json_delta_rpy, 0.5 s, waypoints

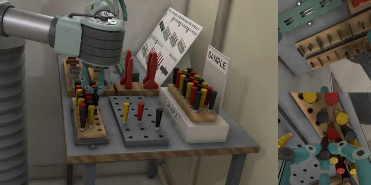R 426 -126 117, 0 0 -100, -42 91 0, 12, tips 0 -14 144, 12 7 145, -12 7 145. L 566 268 248, 0 0 -100, 0 -100 0, 142, tips 0 82 147, 71 -41 147, -71 -41 147. Base. Camera 188 -1100 557, 33 85 -40, 94 -32 10

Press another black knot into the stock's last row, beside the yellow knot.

{"right": {"position": {"x": 0.0, "y": 0.0, "z": -26.0}, "rotation": {"roll": 0.3, "pitch": -0.1, "yaw": 0.0}, "grip": 0.17, "thumb": {"thumb_x": 0.0, "thumb_y": 26.9, "thumb_z": -18.0}, "index": {"index_x": -32.9, "index_y": -18.9, "index_z": -29.9}, "middle": {"middle_x": 33.9, "middle_y": -19.9, "middle_z": -29.9}}, "left": {"position": {"x": -0.1, "y": -0.1, "z": 0.1}, "rotation": {"roll": 0.0, "pitch": -0.1, "yaw": 0.0}}, "base": {"forward": 0.0, "left": -0.2, "turn_left": 0.0}}
